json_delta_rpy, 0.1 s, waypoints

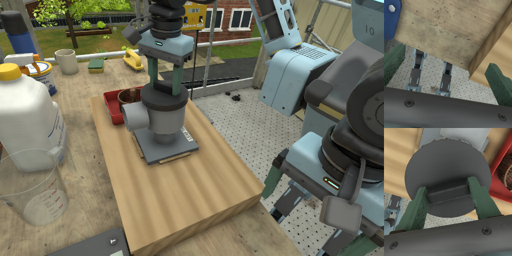R 406 -409 256, 1 0 -100, 36 -93 0, 54. L 432 -20 234, 0 0 -100, 0 -100 0, 110. Base. Camera 679 -16 530, -53 -55 -65, -76 64 8

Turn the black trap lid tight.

{"right": {"position": {"x": -0.2, "y": -0.4, "z": -0.1}, "rotation": {"roll": -0.1, "pitch": 0.0, "yaw": -2.1}, "grip": 0.61}, "left": {"position": {"x": -0.1, "y": -0.1, "z": 0.0}}, "base": {"forward": -0.1, "left": 0.0, "turn_left": 0.0}}
